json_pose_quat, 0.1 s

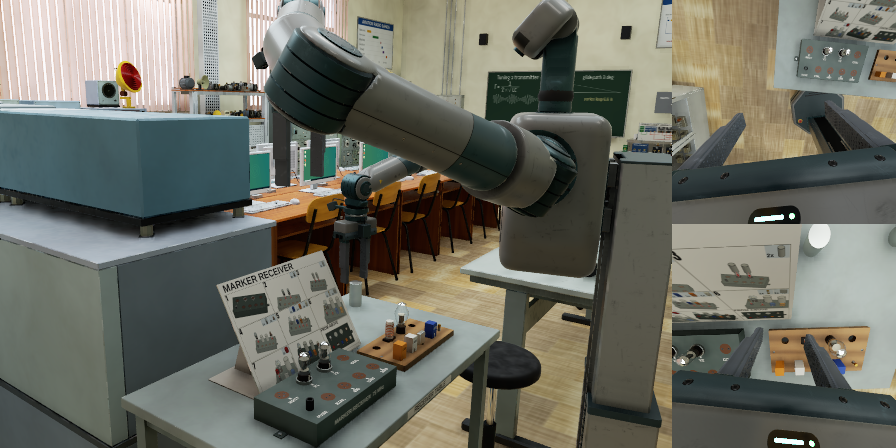R 555 -272 215, 0 1 -100, -41 -91 -1, 66. L 454 299 580, 0 0 -100, 0 -100 0, 128. Base. Camera 28 1200 709, 36 -91 -21, -93 -37 2
{"right": {"position": [0.555, -0.272, 0.215], "rotation": [0.004, -0.978, 0.210, 0.001], "gripper": 0.066}, "left": {"position": [0.454, 0.299, 0.580], "rotation": [0.000, 1.000, 0.000, -0.001], "gripper": 0.128}, "base": [0.000, 0.000, 0.000]}

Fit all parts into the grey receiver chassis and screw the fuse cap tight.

{"right": {"position": [0.568, -0.343, 0.215], "rotation": [0.001, -0.972, 0.236, 0.001]}}
